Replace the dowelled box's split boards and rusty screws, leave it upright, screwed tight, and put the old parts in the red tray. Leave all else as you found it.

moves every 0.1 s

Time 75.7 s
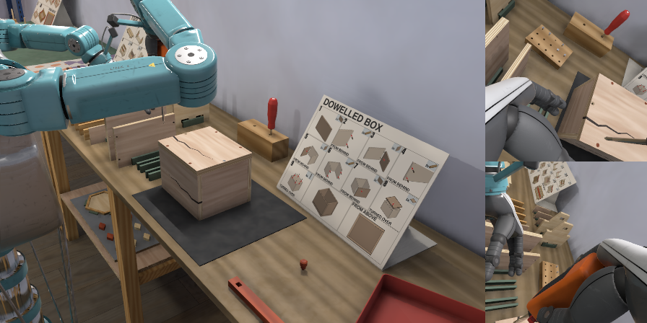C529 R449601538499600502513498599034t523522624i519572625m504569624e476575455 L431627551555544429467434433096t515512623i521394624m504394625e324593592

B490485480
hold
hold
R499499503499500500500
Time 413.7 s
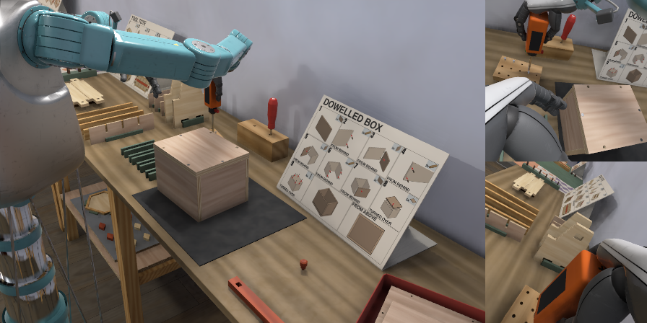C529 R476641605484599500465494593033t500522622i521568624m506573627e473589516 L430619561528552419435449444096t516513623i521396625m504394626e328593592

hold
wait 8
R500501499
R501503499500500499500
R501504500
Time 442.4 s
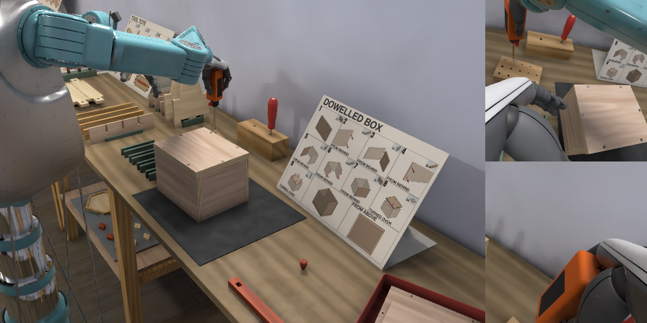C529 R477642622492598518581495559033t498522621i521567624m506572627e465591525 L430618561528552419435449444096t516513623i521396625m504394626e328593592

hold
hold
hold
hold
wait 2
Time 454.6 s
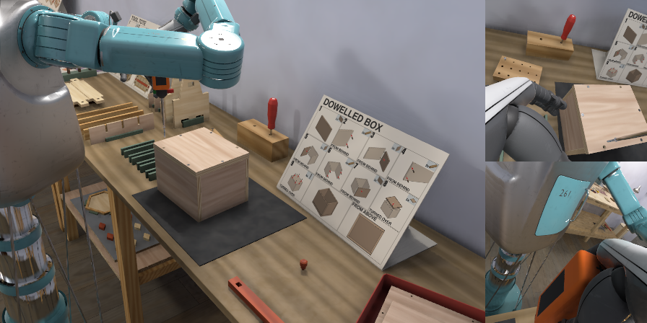C529 R447602533493598483401495510033t499522622i523567624m506572627e488574476 L430618561528552419435449444096t516513623i521396625m504394626e328593592

R495509486500489500500e500500496
R498508495
R500505500
R500503500
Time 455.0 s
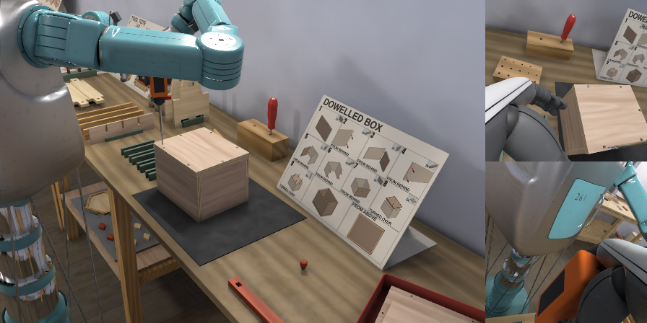C529 R447605531494598482400495504033t499522622i523567624m506572627e488575475 L430619561528552419435449444096t516513623i521396625m504394626e328593592

R500501500500500500500
hold
hold
hold
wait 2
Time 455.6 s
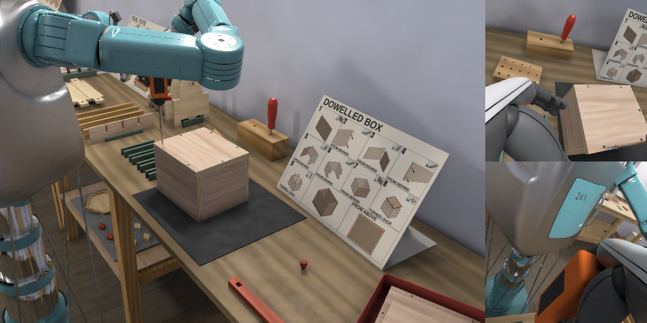C529 R447605530494598482400495504033t499522622i523567624m506572627e488575475 L430618561528552419435449444096t516513623i521396625m504394626e328593592

hold
hold
hold
hold
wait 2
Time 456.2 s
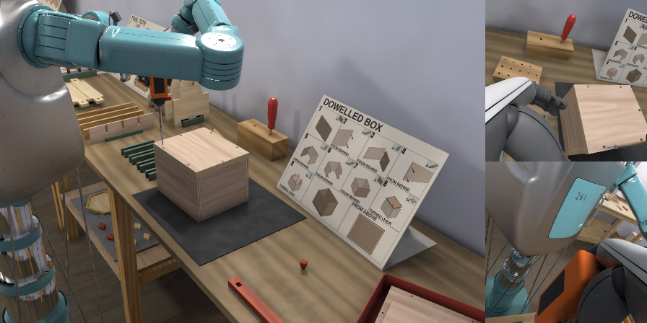C529 R447605530494598482400495504033t499522622i523567624m506572627e488575475 L430618561528552419435449444096t516513623i521396625m504394626e328593592

hold
hold
hold
hold
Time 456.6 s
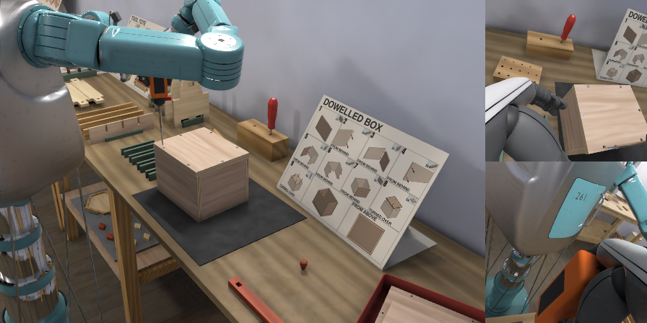C529 R447605530494598482400495504033t499522622i523567624m506572627e488575475 L430619561528552419435449444096t516513623i521396625m504394626e328593592

hold
hold
hold
hold
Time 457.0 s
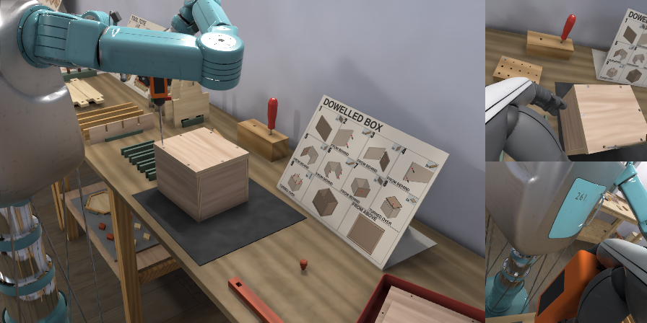C529 R447605530494598482400495504033t499522622i523567624m506572627e488575475 L430619561528552419435449444096t516513623i521396625m504394626e328593592

hold
hold
hold
hold
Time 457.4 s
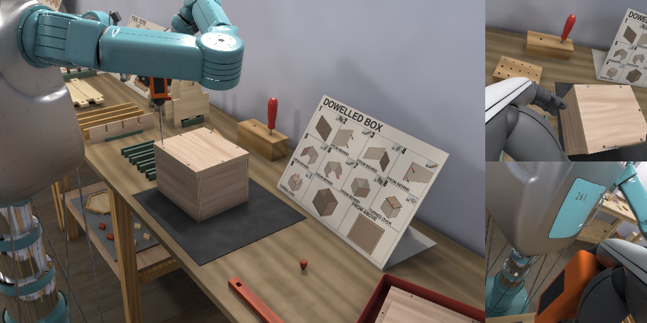C529 R447605530494598482400495504033t499522622i523567624m506572627e488575475 L430619561528552419435449444096t516513623i521396625m504394626e328593592

hold
hold
hold
hold
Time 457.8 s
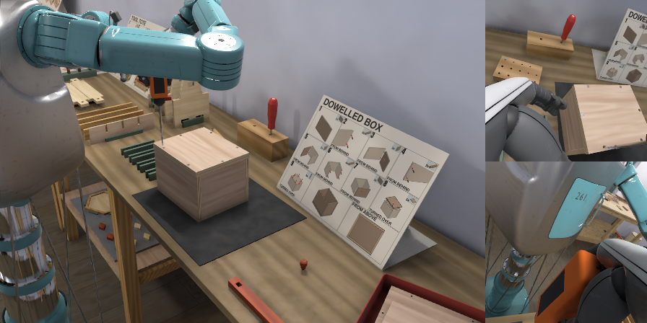C529 R447605530494598482400495504033t499522622i523567624m506572627e488575475 L430619561528552419435449444096t516513623i521396625m504394626e328593592

hold
Rm498481494
hold
hold
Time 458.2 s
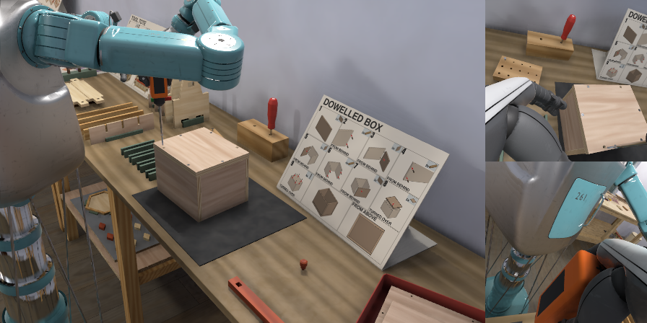C529 R447605530494598482400495504033t499522622i522567624m505572627e488575475 L430619561528552419435449444096t516513623i521396625m504394626e328593592

hold
hold
hold
hold
hold
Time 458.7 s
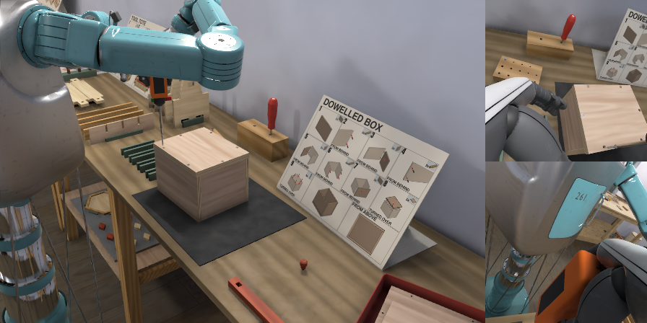C529 R447605530494598482400495504033t499522622i522567624m505572627e488575475 L430619561528552419435449444096t516513623i521396625m504394626e328593592

hold
R501501501
R501503501501500500500
R501506501
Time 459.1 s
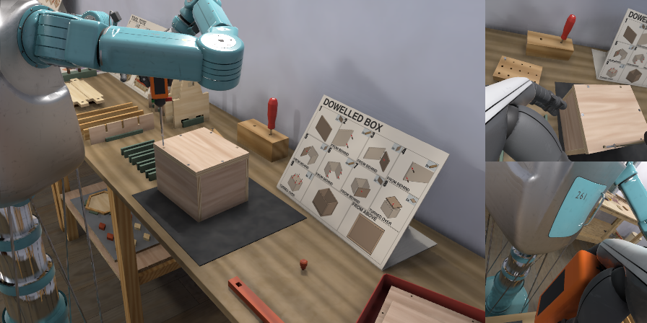C529 R447606531494598483400495503033t499522622i522567624m505572627e488575475 L430619561528552419435449444096t516513623i521396625m504394626e328593592

R500508500
R500509500
R500510500
R500511500
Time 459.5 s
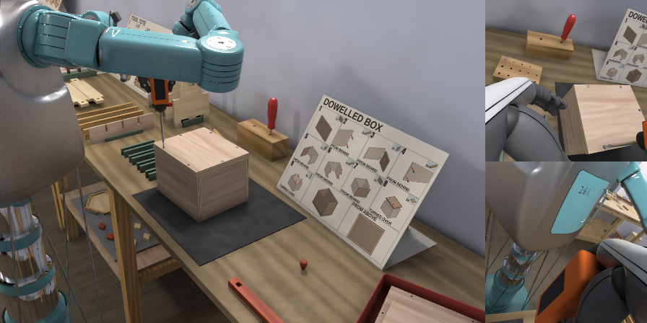C529 R447610531494598483400495503033t499521622i522567624m505572627e488576474 L430619561528552419435449444096t516513623i521396625m504394626e328593592

R500510500
R500506500
hold
hold
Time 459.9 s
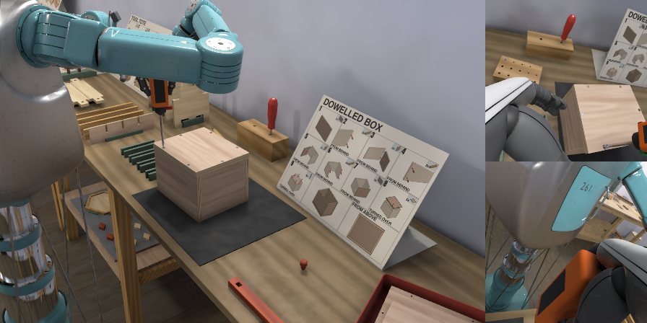C529 R447612531494598483400495503033t499522622i522567624m505572627e488576474 L430618561528552419435449444096t516513623i521396625m504394626e328592592

hold
hold
R500506499
R500509499
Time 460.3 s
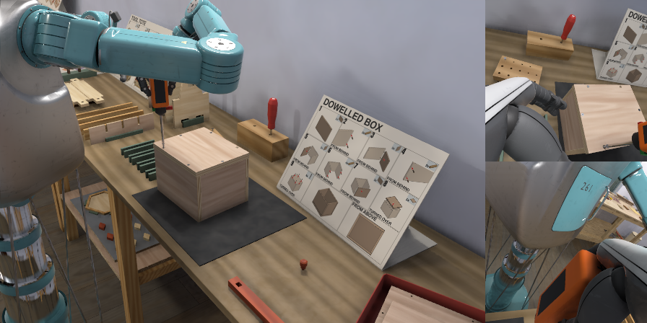C529 R447612531494598483400495503033t499522622i522567624m505572627e488577474 L430618561528552419435449444096t516513623i521396625m504394626e328593592

R501512500
R501513500t518536489i498486495m500480492
R502514499
R502515499
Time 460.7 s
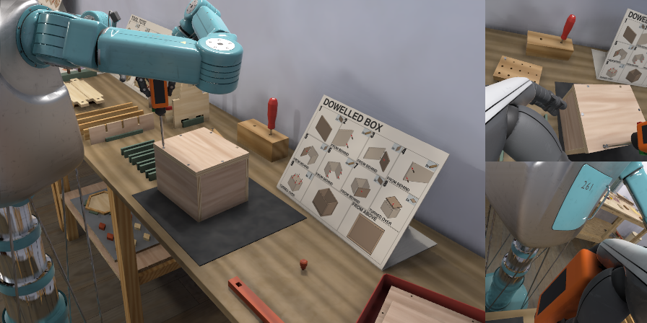C529 R447613531494599484400495503033t500521622i522568624m505572627e488577474 L430618561528552419435449444096t516513623i521396625m504394626e328593592

R502515499
R501516499
hold
R502516498
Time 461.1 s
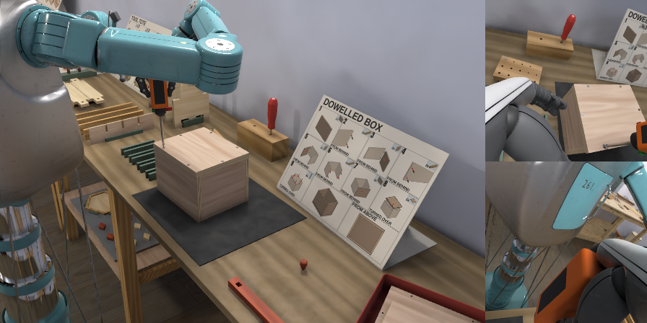C529 R446613531495599485400495503033t501521622i522568623m505572627e488577474 L430618561528552419435449444096t516513623i521396625m504394626e328593592

R502516498
hold
R502516499
hold
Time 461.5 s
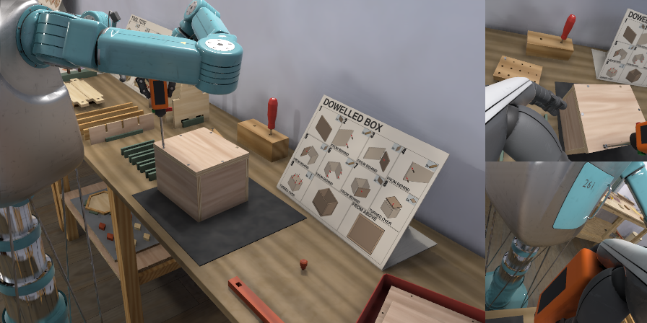C529 R446613531495599485400495503033t501522622i522568623m505572627e488577474 L430618561528552419435449444096t516513623i521396625m504394626e328593592

R502516498
R502516498
R501516498
hold
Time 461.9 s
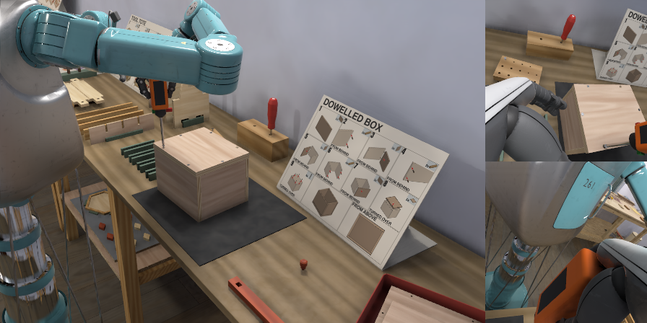C529 R446614531495599485400495503033t501522622i522568623m505572627e488577474 L430618561528552419435449444096t516513623i521396625m504394626e328593592

R502516499
R502517499
hold
hold
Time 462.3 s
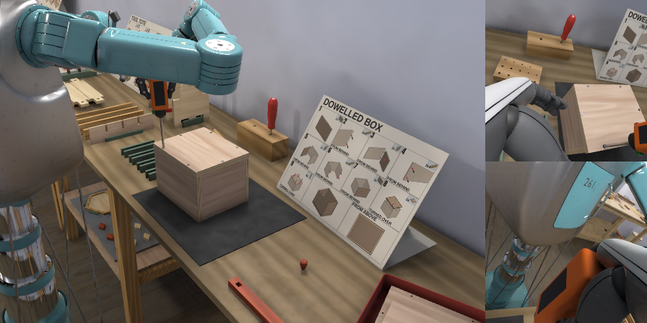C529 R446614531495599485400495503033t501522622i522568623m505572627e488577474 L430618561528552419435449444096t516513623i521396625m504394626e328593592

R502516498
R502516498
R502517498
hold
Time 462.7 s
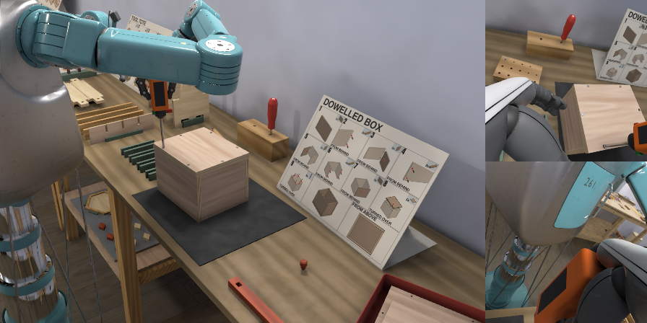C529 R446615531495599485400495502033t501522622i522568623m506572627e488577474 L430618561528552419435449444096t516513623i521396625m504394626e328593592

hold
hold
R501517498
hold
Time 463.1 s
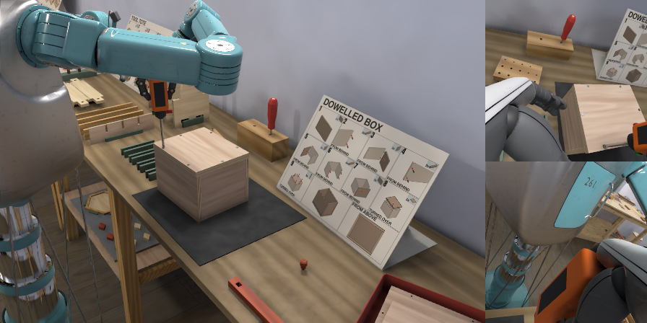C529 R446615531495599485400495502033t501522622i522568623m506572627e488577474 L430618561528552419435449444096t516513623i521396625m504394626e328593592

hold
R502517498498501501500
hold
hold
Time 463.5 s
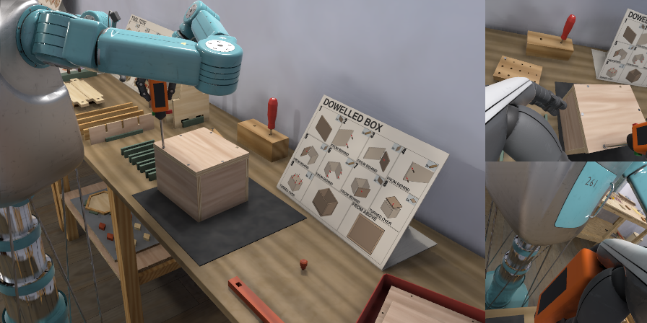C529 R446615531495599485400495502033t500522622i522568623m506572627e488577474 L430618561528552419435449444096t516513623i521396625m504394626e328593592

hold
hold
hold
R502516499
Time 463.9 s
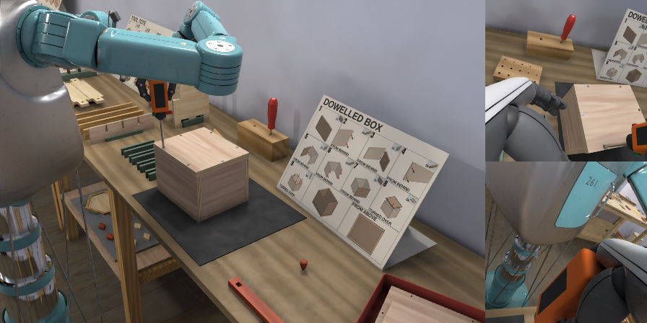C529 R446616531495599485400495502033t500522622i522568623m506572627e488578473 L430618561528552419435449444096t516513623i521396625m504394626e328593592

hold
hold
R502516499
hold
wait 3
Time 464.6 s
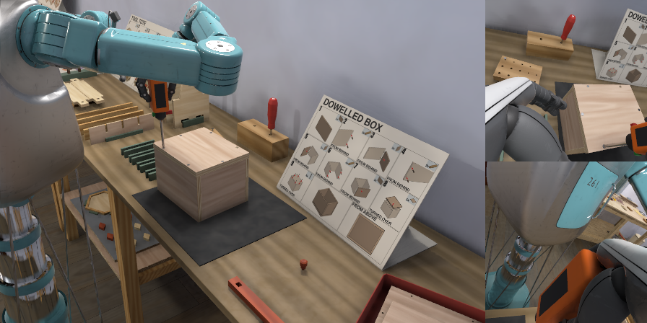C529 R446616531495599484400495501032t498522621i522567623m506573627e488578474 L430618561528552419435449444096t516513623i521396625m504394626e328593592

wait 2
R500506499499501500500
R499497500500500500500
R499488500
R498483499
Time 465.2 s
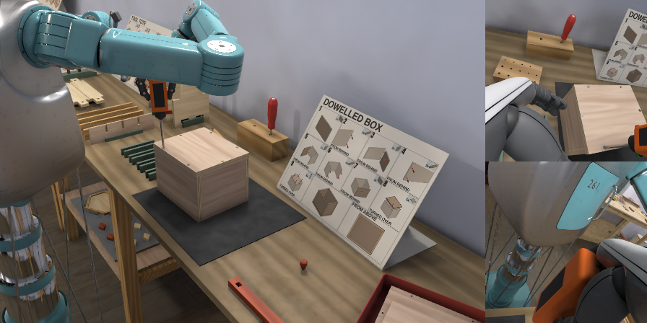C529 R446614531496599484400496500035t506521623i522569624m505572627e488577474 L430619561528552419435449444096t516513623i521396625m504394626e328593592

R498486499t509537488i499483495m500481493
hold
Rt505537487
hold
